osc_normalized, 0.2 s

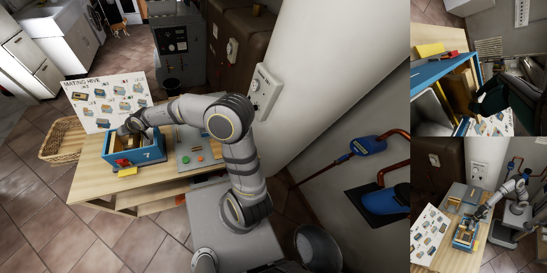R 466 375 181, 56 3 -83, -2 100 2, 6, tips 13 27 104, 13 52 105, 6 38 53. Base. Camera 10 142 694, 56 -14 -82, -24 -97 0

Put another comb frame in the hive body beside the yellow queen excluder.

[0.000, 0.001, -0.103, 0.000, 0.000, 0.000, 1.00, 0.000, 0.000, 0.000, 0.000, 0.000, 0.000, 0.000, 0.000, 0.000, 0.000, 0.000, 0.000]
